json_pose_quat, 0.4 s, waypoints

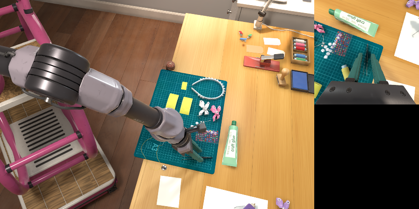R 715 471 35, 26 45 -85, 87 -49 0, 26. Camera 1060 72 1030, -50 31 -81, 52 85 1
{"arm": {"position": [0.715, 0.471, 0.035], "rotation": [0.137, -0.831, -0.485, -0.235], "gripper": 0.026}}

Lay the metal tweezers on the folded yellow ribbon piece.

{"arm": {"position": [0.715, 0.469, 0.021], "rotation": [0.136, -0.834, -0.481, -0.235]}}
